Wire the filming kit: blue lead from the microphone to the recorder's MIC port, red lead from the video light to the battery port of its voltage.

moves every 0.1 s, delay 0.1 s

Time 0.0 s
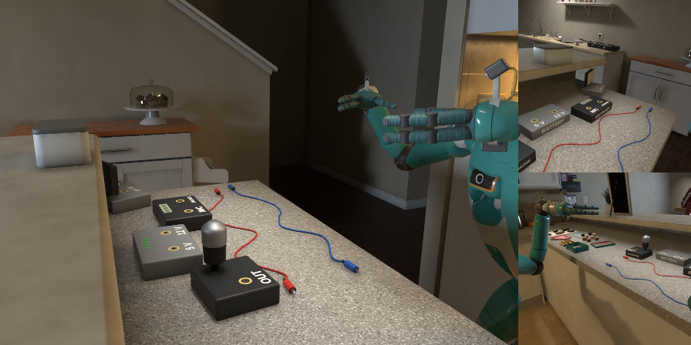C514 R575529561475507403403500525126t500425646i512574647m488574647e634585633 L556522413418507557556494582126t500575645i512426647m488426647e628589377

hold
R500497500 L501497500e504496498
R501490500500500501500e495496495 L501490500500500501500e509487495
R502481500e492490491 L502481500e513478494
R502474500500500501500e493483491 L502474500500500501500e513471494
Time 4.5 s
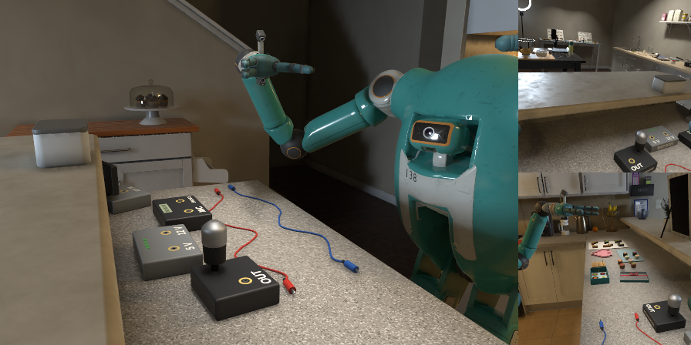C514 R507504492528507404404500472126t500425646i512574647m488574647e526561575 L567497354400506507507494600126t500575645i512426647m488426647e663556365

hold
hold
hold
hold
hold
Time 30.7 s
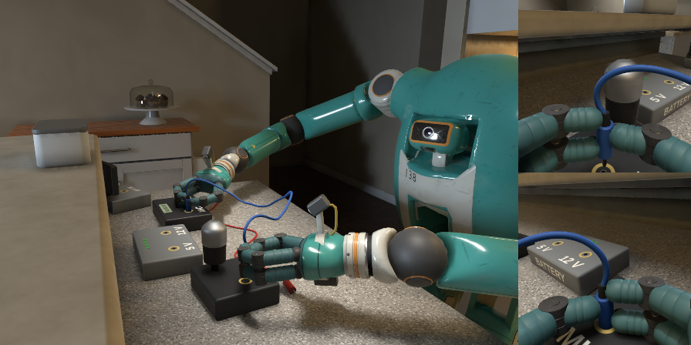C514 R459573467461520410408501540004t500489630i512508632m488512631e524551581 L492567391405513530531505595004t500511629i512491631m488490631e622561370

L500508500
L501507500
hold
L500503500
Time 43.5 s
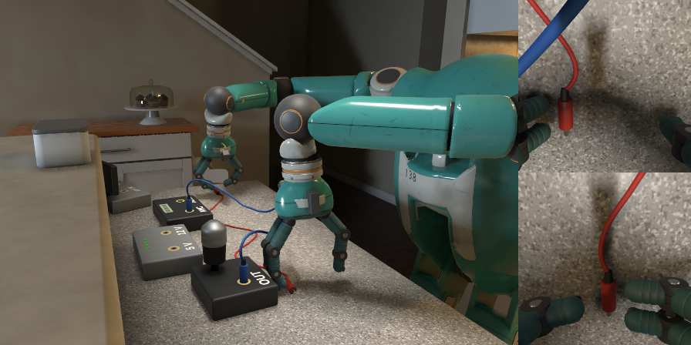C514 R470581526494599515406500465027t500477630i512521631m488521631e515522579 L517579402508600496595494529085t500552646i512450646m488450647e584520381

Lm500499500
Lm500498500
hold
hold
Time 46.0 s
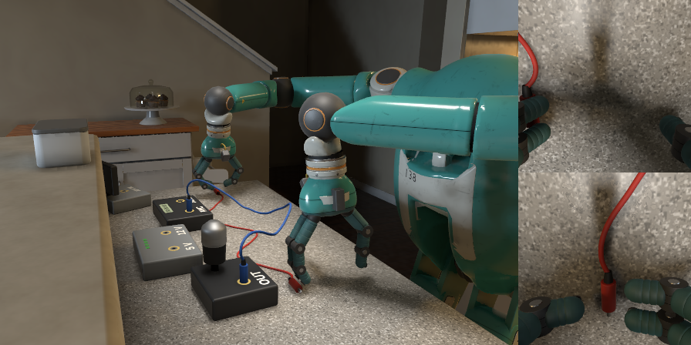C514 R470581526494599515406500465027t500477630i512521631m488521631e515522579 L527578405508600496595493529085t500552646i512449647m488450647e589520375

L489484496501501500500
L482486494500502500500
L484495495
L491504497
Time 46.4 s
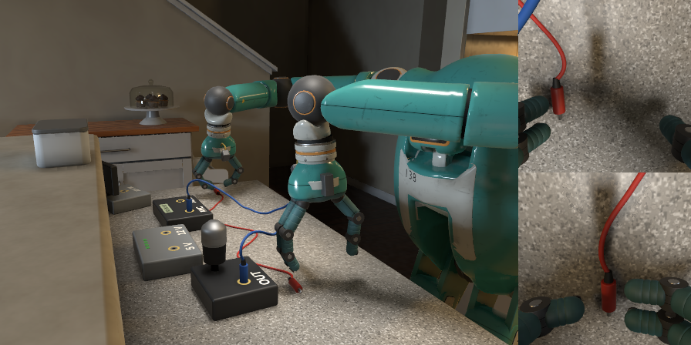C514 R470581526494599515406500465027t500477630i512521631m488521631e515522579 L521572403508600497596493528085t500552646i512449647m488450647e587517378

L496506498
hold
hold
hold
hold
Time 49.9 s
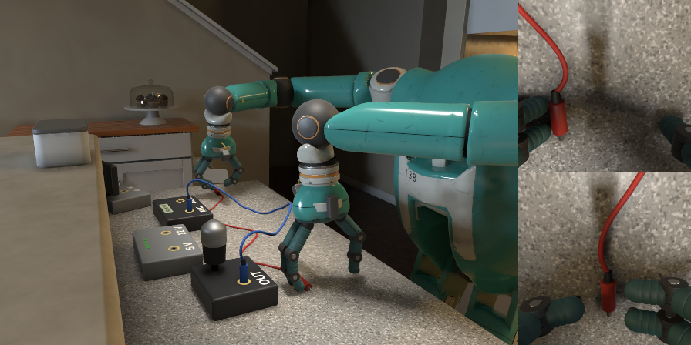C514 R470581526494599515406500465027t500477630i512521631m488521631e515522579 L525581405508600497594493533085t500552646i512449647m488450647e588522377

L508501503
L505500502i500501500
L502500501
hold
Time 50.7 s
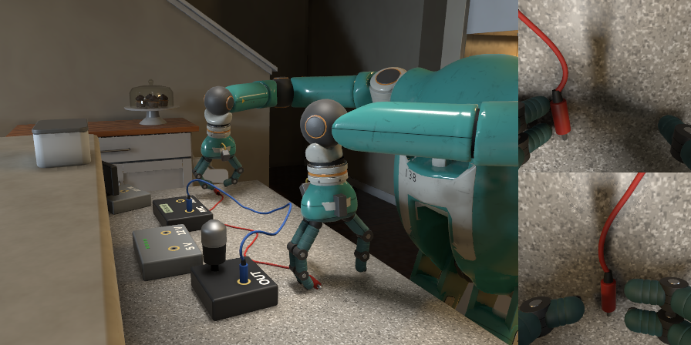C514 R470581526494599515406500465027t500477630i512521631m488521631e515522579 L527581406508600497594493533079t500548645i512453646m488453646e590522375

L498491500499499500500t500493492i500513485m500513485
L496491499498498500500t500492491i500511489m500511489
L494493499498497500500t500490490i500511492m500510493
L492496499498497500500t500491493i500510497m500510498
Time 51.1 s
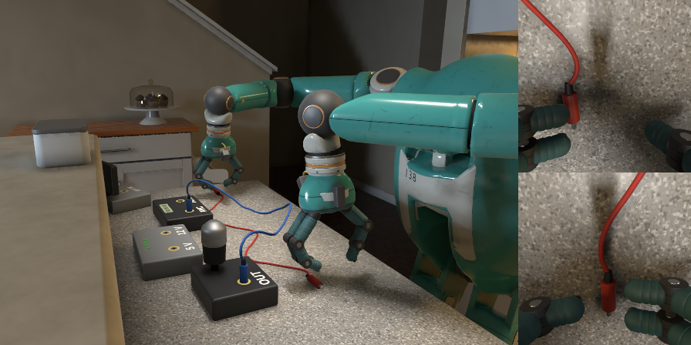C514 R470581526494599515406500465027t500477630i512521631m488521631e515522579 L526577406508600494593494536046t500534633i512471631m488471631e588519376

L491498498497497500500i500506500m500505500
L492500498497497500500t500497499i500505500m500505500
L492502499497497501500t500495500i500503500m500503500
L492504498497498501500t500495500i500501500m500501500
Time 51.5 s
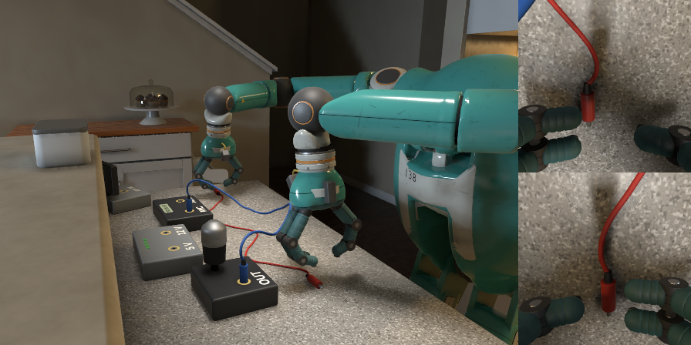C514 R470581526494599515406500465027t500477630i512521631m488521631e515522579 L523576405509599491591496540034t500528629i512477631m488477631e586519379

L493504498497498501500t500490498i500505498m500505498
L493505499497498501500t500499500i500501500m500501500
L494506499497498501500t500495497i500507497m500507497
L495507500t500501501i500499501m500499501
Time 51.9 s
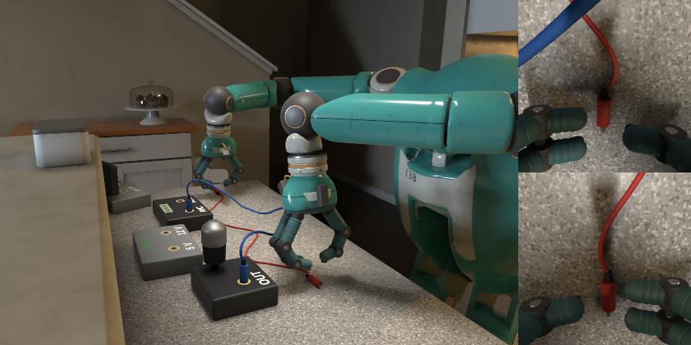C514 R470581525494599515406500465027t500477630i512521631m488521631e515522579 L519578404507599487590499543024t500522629i512480630m488480630e584519381

L496507500499499501500
L498506499
L499504499
hold
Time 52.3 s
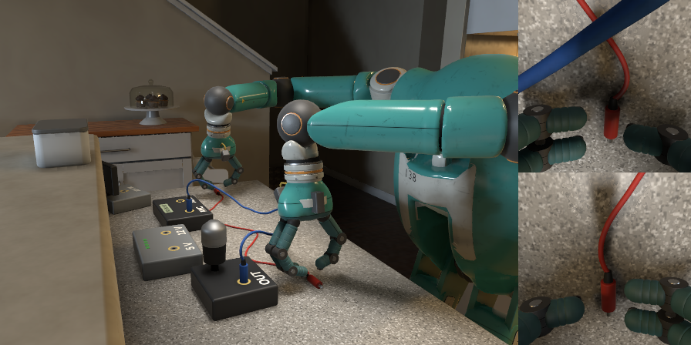C514 R470581525494599515406500465027t500477630i512521631m488521631e515522579 L518581404507599486590500544025t500522629i512480631m488480631e583520382

hold
hold
R499501500500501500500
R498503499500502500500
R498505499500502500500
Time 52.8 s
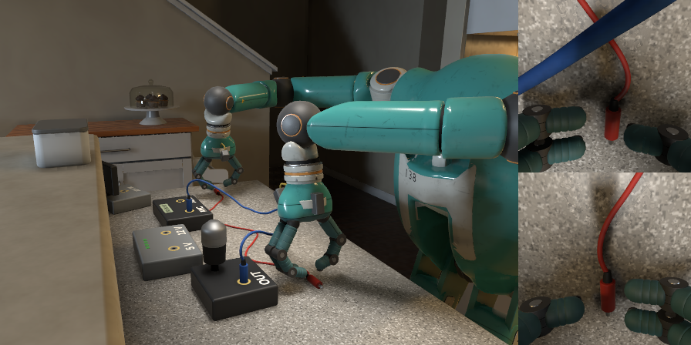C514 R470581526495599515406500466027t500477630i512521631m488521631e515522579 L518581404507599486590500544025t500522629i512480631m488480631e583521382

R498506499500502500500
R499506500
R500505500
R501504500
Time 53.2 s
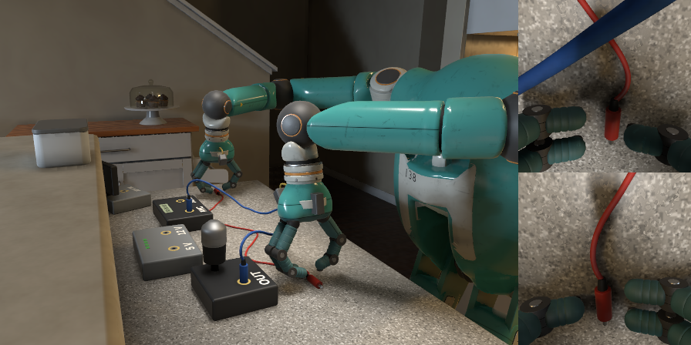C514 R469583525495599515405500468027t500477630i512521631m488521631e515524578 L518581404507599486590500544025t500522629i512480631m488480631e583521382

R500504500
R500503500
R500503500
R500503500
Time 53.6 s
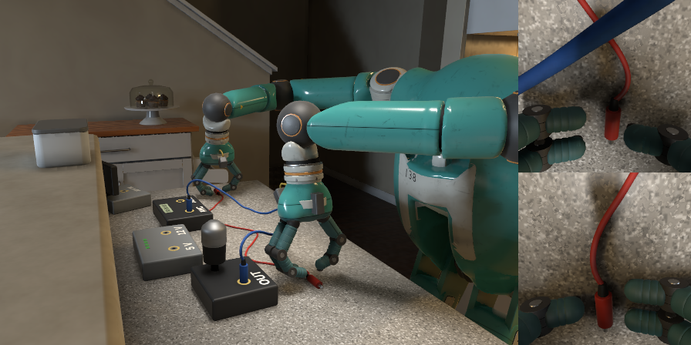C514 R469585525495599515405500468027t500477630i512521631m488521631e515524578 L518581404507599486590500544025t500522629i512480631m488480631e583521382

R500503500
R500503500
R500504500
R500500500
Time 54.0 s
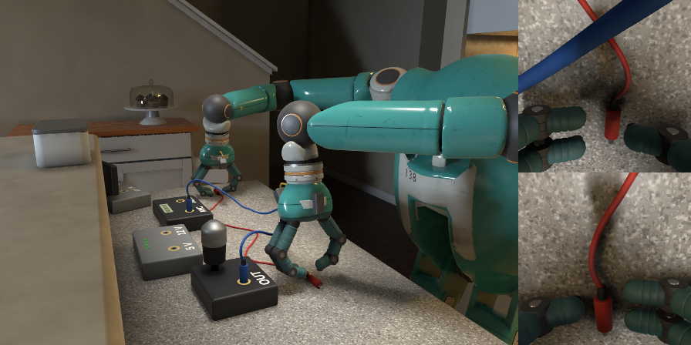C514 R469586525495599515405500468026t500477630i512521629m488521631e515525578 L518581404507599486590500544025t500522629i512480631m488480631e583521382

hold
Ri500501502
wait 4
R500501500
hold
hold
Ri500501502 L501501500
L502502501
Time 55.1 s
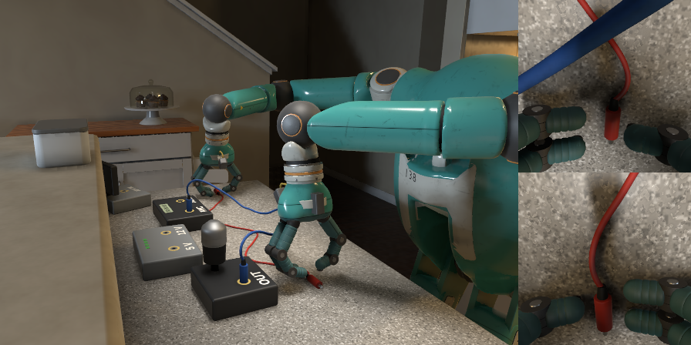C514 R469585525495599515405500468026t500478630i512521630m488521631e515525578 L518581404507599486590500544025t500522629i512480631m488480631e583521382

L503503502
L503504502
L502505500
Ri500502502 L501506500
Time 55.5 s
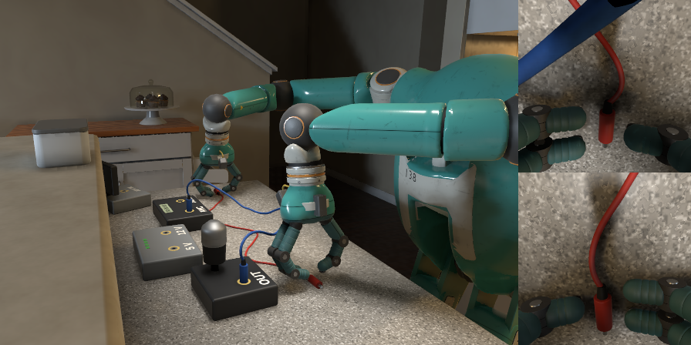C514 R469585525495599515405500468026t500478630i512520631m488521631e515525578 L519582405507599486590500544025t500522629i512480631m488480631e583521382

L500506500
L500505500
Ri500502501 L500503500
L500503500
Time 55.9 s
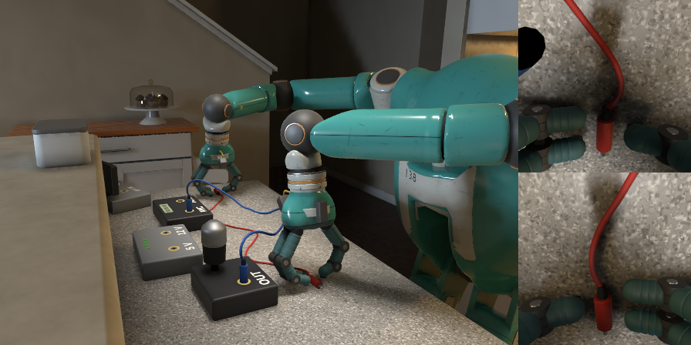C514 R469585525495599515405500468026t500478630i512521631m488521631e515525578 L519585404507599486590500544025t500522629i512480631m488480631e583523382

L500503500
L500503500
L500503500
Ri500503502 L500504500
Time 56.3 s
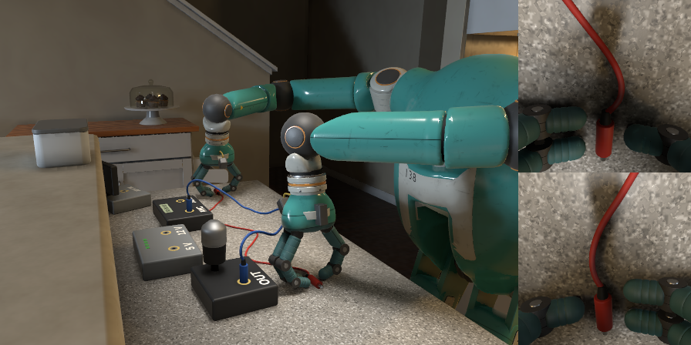C514 R469585525495599515405500468026t500478630i512521631m488521631e515525578 L519586404506599486590500544025t500522629i512480630m488480631e583523382

R500500500i500503501 L500500500i500499501
Li500498502
Ri500502501
hold
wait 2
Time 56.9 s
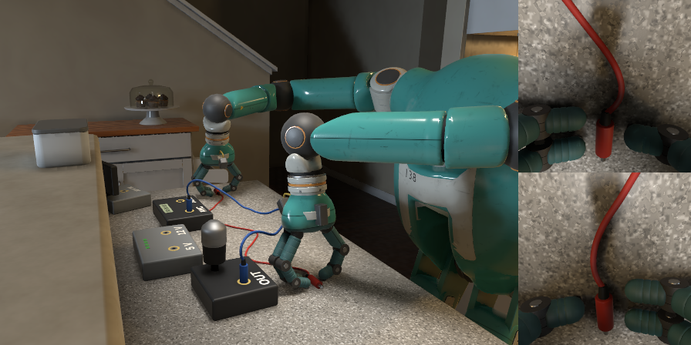C514 R469585525495599515405500468027t500478630i512522631m488521631e515525578 L519586404506599486590500544025t500522629i512479630m488480631e583523382

Li500498501
Ri500501501
L500501500
Li500498502
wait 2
Rt500505500i500495500m500495500 Lt500495500i500504500m500505500
Li500505500
Ri500494500m500494500 Li500505500m500505500
Rt500503500i500495500m500494500 Lt500497500i500505500m500505500
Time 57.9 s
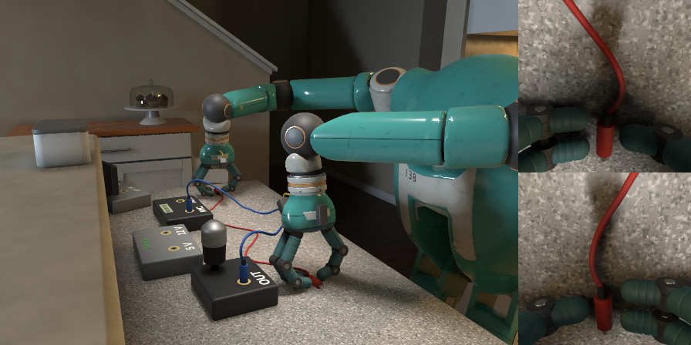C514 R469585525495599515405500468019t500482630i512518631m488517631e515525578 L519586404506599486590501544018t500518629i512482630m488483631e583523382

Rt500503500i500495500m500494500 Lt500498500i500504500m500505500
Ri500495500m500494500 Lt500497500i500504501m500505500
Rt500503500i500495500m500494500 Lt500497500i500504501m500505500
Rt500504500i500495500m500494500 Lt500496500i500504501m500505500
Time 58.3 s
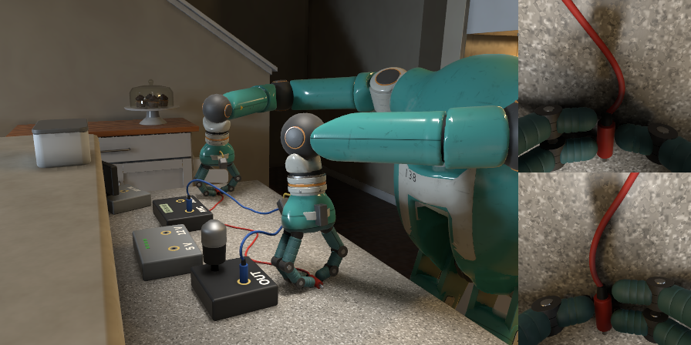C514 R469585525495599515405500468010t500484630i512513631m488511631e515525578 L519586404507599486590500544010t500515629i512487630m488489631e583523382

Rt500499500i500495500m500499500 Lt500499500i500505500m500503500
Ri500495500m500500499 Lt500501499i500502500m500500499
Rt500501499i500499500m500498499 Lt500494496i500504497m500506496
Rt500509495i500496497m500492496 Lt500486491i500509494m500511493
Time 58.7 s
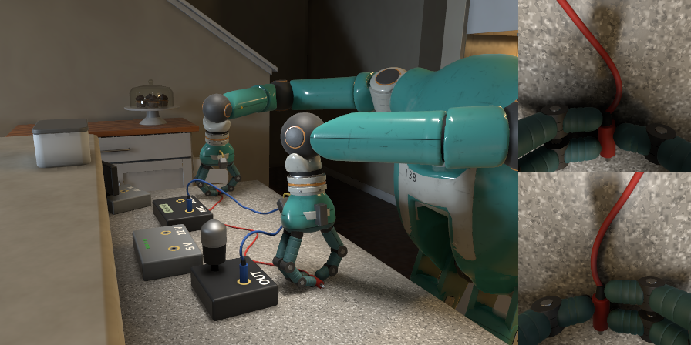C514 R469585525495599515405500468007t500484630i512508631m488509631e515525578 L519586404507599486590500544007t500515630i512490630m488490631e583523382

Rt500516490i500491493m500487493 Lt500482488i500513492m500515491
Rt500520487i500486490m500484490
R499495500m500483489 L499495500t500483489i500514492m500516491
R498486500 L498487500
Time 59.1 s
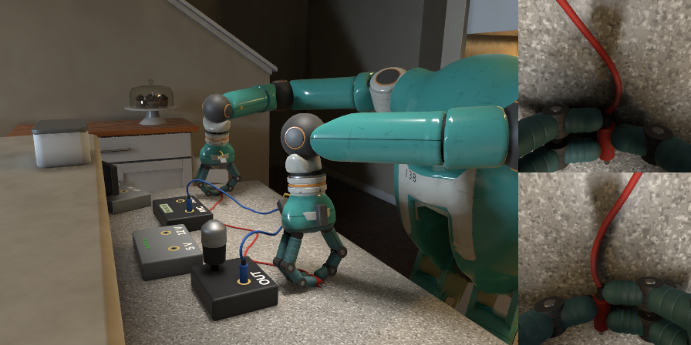C514 R469585525495599515405500468004t500486630i512507630m488509631e515525578 L519586404507599486590500544004t500512629i512491630m488491630e583523382

R496473499498502500500t500519486i500486491m500482489 L496474501501498500500t500483488
R494461499496506501500 L493461503503496502500
R492455499492511502500 L489454505507493504500
R490458498489516502500 L487456506510489507500
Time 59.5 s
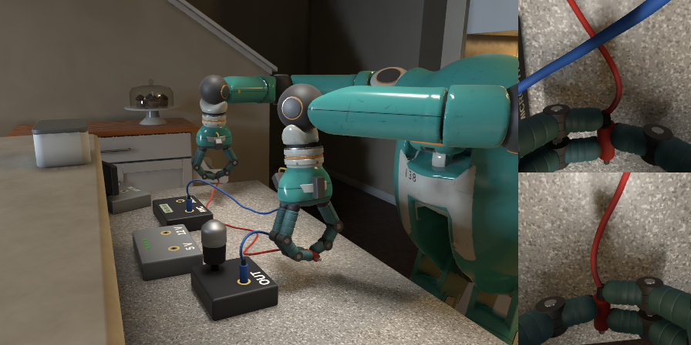C514 R466569525494599509403496476004t500487630i512507630m488509632e515518579 L516570406504600491587501550004t500512629i512491630m488491631e583516382

R488464498487519503500 L485460507512487509500
R487468497486520505500 L482464508513486510500
R486472497486520506500 L480469509513485512500
R485475497486520507500 L479473509513485513500
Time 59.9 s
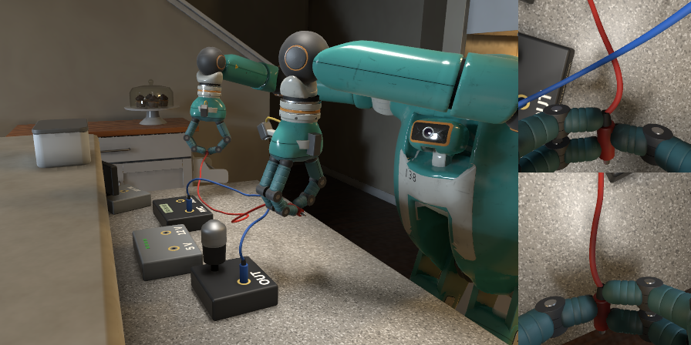C514 R462556523489599493401489503004t500487630i512507630m488509632e517514581 L510555409492599508576501565004t500512629i512491630m488491631e584512381

R484478497485520508500 L479478510513486514500
R483480496485519509500 L478482510512487515500
R482483495485518510500 L476485512512488517500
R481486494485517511500 L475488513511488518500
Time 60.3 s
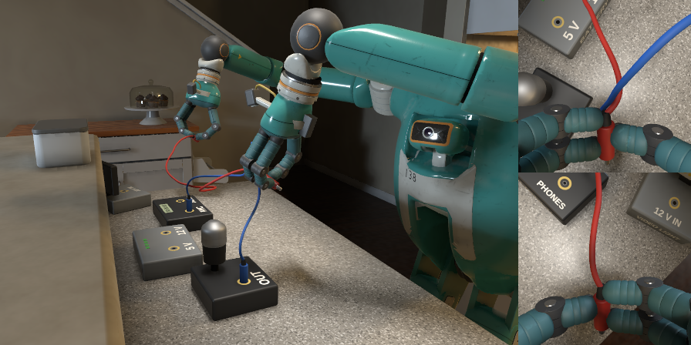C514 R454546521472593477408481535004t500487630i512507630m488508632e520512586 L500546414468592522561502579004t500512629i512491630m488491631e586512379

R479489495484516512500 L475492512511489518500
R477492493482514513500 L474496513511490519500
R475496493481512514500 L473500513510492520500
R474499492481510514500 L473502514509493521500
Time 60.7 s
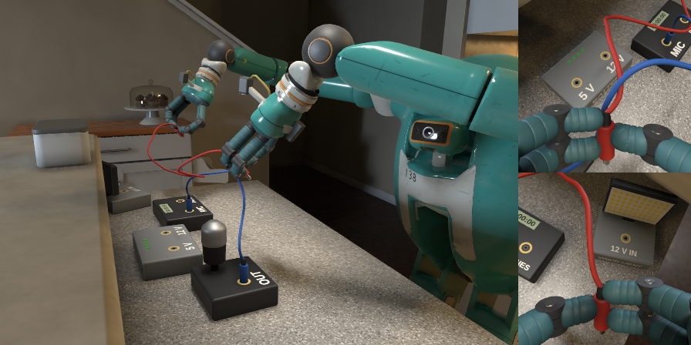C514 R444541518449578463423478560004t500487630i512507630m488508632e524511592 L488542420440575529546503589004t500512629i512491630m488491631e589518376

R474503492480507514500 L472505514509494521500
R473508491479505515500 L471509515509495521500
R472513491479504515500 L471514516508496521500
R472517490479502515500 L471518515508497522500
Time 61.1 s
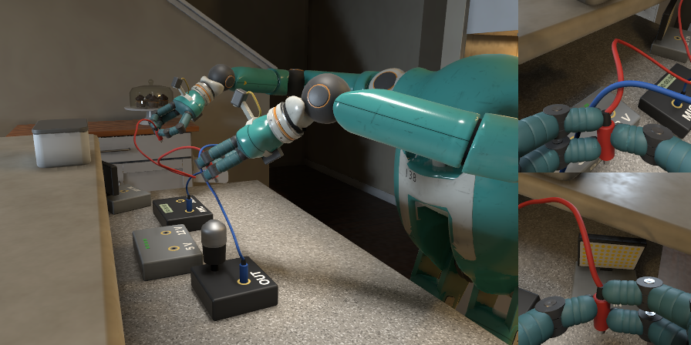C514 R432543515431552450434482573004t500487630i512507630m488508632e527517595 L475545426418549531537504593004t500512629i512491630m488491631e589530377

R473522489479501514500 L470523514508498522500
R473528488479500514500 L470529514507498521500
R475533488482500512500 L473532513505499517500
R477538488486501509500 L476536511504499512500
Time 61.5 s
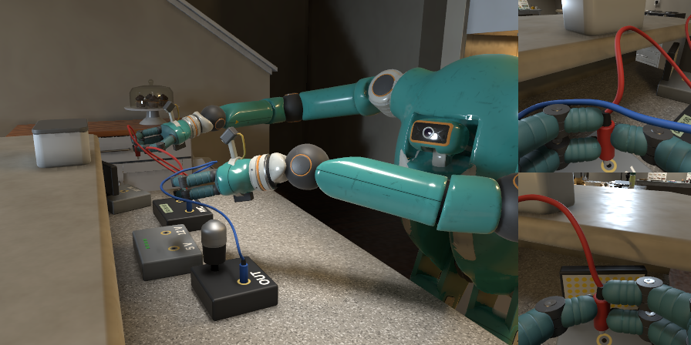C514 R420553509423519439437492577004t500487630i512507630m488508632e525535591 L462555433407518532534504594004t500512629i512491630m488491631e587549387

R482533489492501506500 L481531508502499508500
R489524492 L488524505
R494512496499500501500 L494512502
R498506498 L498505501
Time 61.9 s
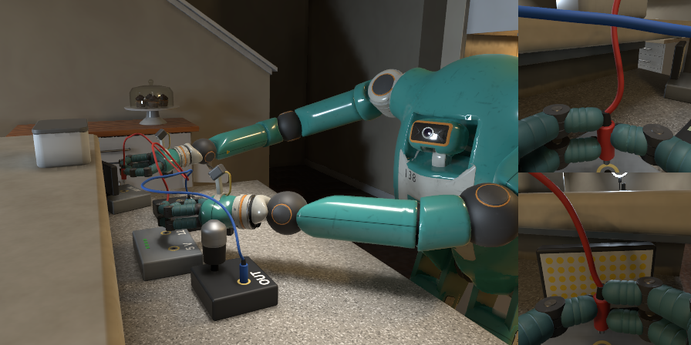C514 R413565505422508438437495578004t500487630i512507630m488508632e522548581 L454566436406509532533505594004t500512629i512491630m488491631e582555398

hold
hold
hold
hold
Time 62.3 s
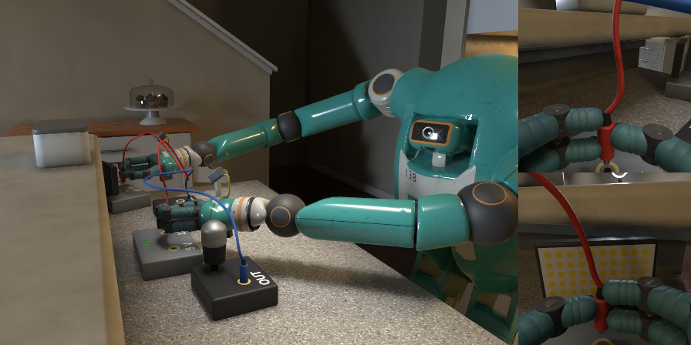C514 R413566505422508438437495578004t500487630i512507630m488508632e522549580 L454567436406509532533505594004t500512629i512491630m488491631e581555399

hold
hold
hold
hold
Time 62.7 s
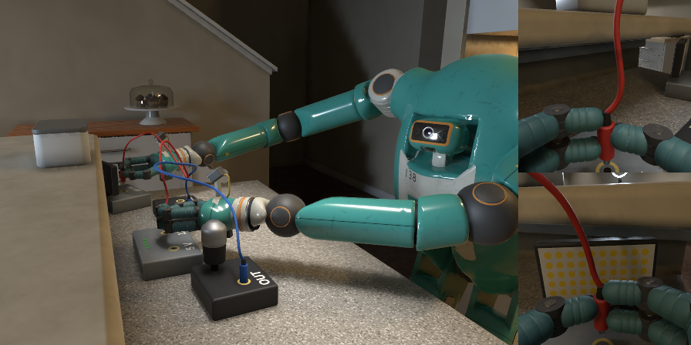C514 R413566505422508438437495578004t500487630i512507630m488508632e522549580 L454567436406509532533505594004t500512629i512491630m488491631e581555399

hold
hold
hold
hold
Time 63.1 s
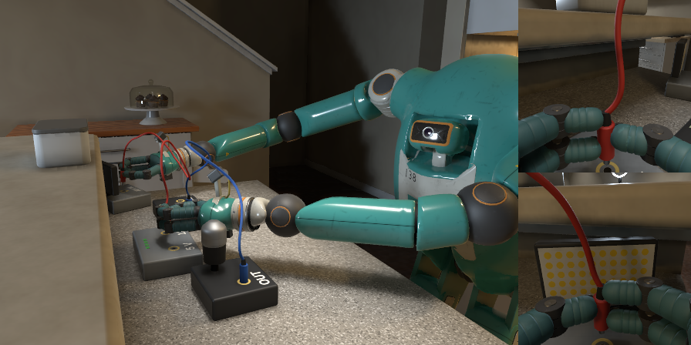C514 R413566505422508438437495578004t500487630i512507630m488508632e522549580 L454567436406509532532505594004t500512629i512491630m488491631e581555399

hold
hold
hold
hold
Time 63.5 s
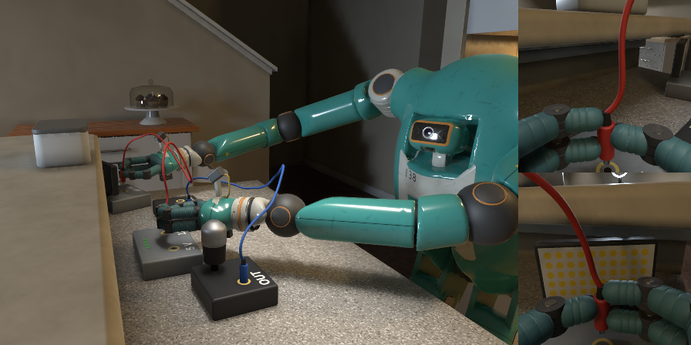C514 R413566505422508438437495578004t500487630i512507630m488508632e522549580 L454567436406509532532505594004t500512629i512491630m488491631e581555399

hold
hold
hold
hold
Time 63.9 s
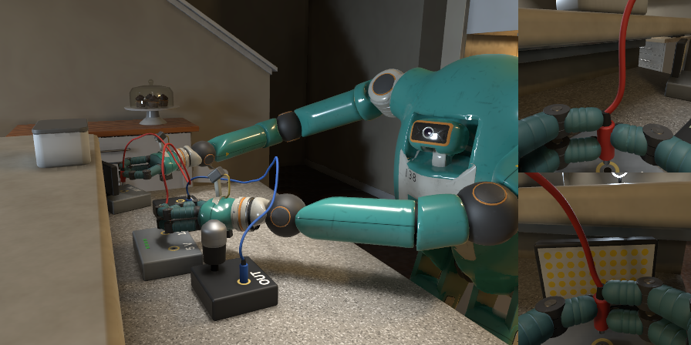C514 R413566505422508438437495578004t500487630i512507630m488508632e522548580 L454567436406509532532505594004t500512629i512491630m488491631e581555399

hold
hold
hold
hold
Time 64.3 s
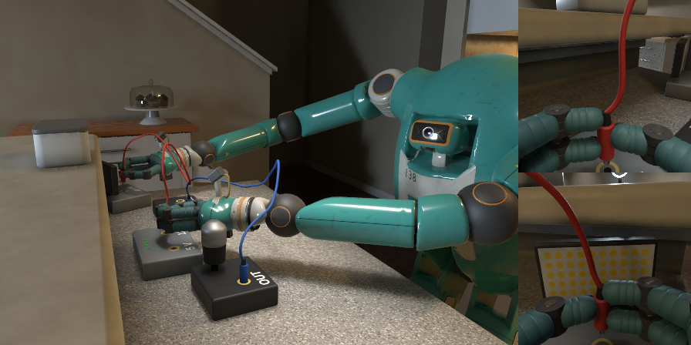C514 R413566505422508438437495578004t500487630i512507630m488508632e522548580 L454567436406509532532505594004t500512629i512491630m488491631e581555399

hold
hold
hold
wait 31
R500502500502500498500
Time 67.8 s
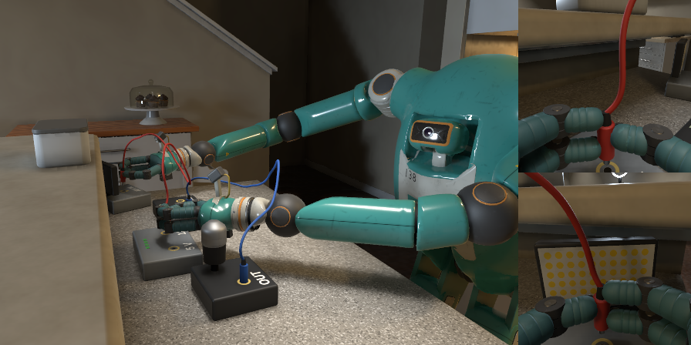C514 R413566505422508438437495578004t500487630i512507630m488508632e522549580 L454567436406509532532505594004t500512629i512491630m488491631e581555399

R500504499504500496500
R500504499504501495500
R500505499504501495500
R500505500
